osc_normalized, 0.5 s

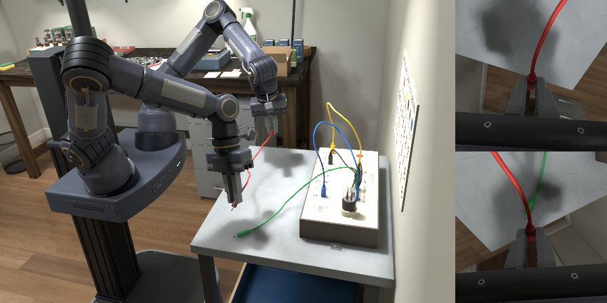R 478 -217 941, 17 -29 -94, 93 -28 25, 11. L 480 190 942, 5 22 -97, -97 -21 -10, 10. Base. Camera 763 -962 1492, -32 82 -47, 94 32 -9

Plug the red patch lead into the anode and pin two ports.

[0.288, 0.259, 0.167, 0.380, -0.269, -0.290, 1.00, 0.352, 0.074, 0.173, -0.412, -0.142, 0.111, 1.00, 0.000, 0.000, 0.000]
